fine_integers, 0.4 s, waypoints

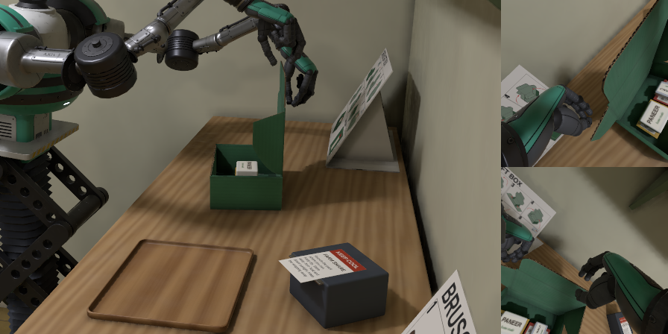R 623 -30 317, 16 1 -99, 98 12 16, 24, tips 15 27 124, 24 66 125, 6 66 125, -9 40 66, -21 39 60. L 636 150 186, -16 -9 -98, -94 30 13, 0, tips 15 -38 124, 24 -53 126, 6 -53 125, -10 -40 66, -22 -39 60. Base. Camera 770 -1414 533, -14 94 -32, 99 16 2
62268,-2988,31741,20085,22585,1708,2400,1499,2739,12407,2401,6633,12542,581,6644,12546,-950,4036,6567,-2095,3878,5982,63584,14970,18619,17559,-23789,-433,23,1530,-3783,12414,2405,-5317,12554,611,-5295,12525,-1004,-4048,6646,-2150,-3898,5988,0,0,0

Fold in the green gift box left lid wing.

62496,-2887,26467,20121,22449,1773,793,1551,3609,12225,2317,6033,12459,580,6045,12414,-952,4043,6462,-2101,3940,5860,63591,14711,17981,17393,-23841,-482,0,1583,-4588,12276,2305,-4832,12457,614,-4809,12438,-1014,-4009,6609,-2076,-3915,5967,-2,6,5
